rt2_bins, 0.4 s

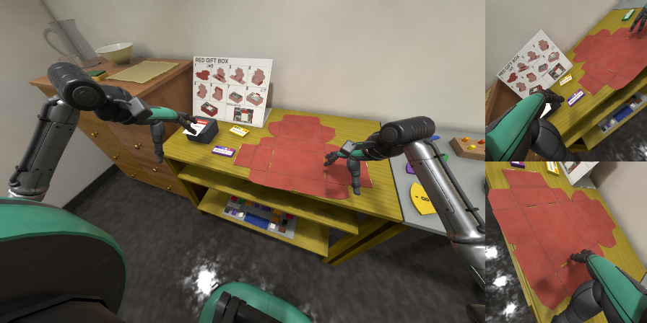R 553 -117 783, -23 -15 -96, 82 51 -28, 96, tips 15 -12 123, 25 126 114, 4 153 102, -18 145 98, -38 123 85. L 401 350 935, -4 2 -100, -100 9 4, 96, tips 15 12 123, 24 -116 120, 5 -148 107, -18 -147 96, -35 -115 95. Base. Camera 168 33 1221, 60 30 -74, 37 -92 -8

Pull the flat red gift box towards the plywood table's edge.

0 128 128 117 128 128 128 0 128 128 128 128 130 127 128 128 128 128 128 128 128 128 128 165 81 90 130 144 89 0 128 128 128 129 127 128 128 125 125 128 128 128 128 127 127 128 128 128
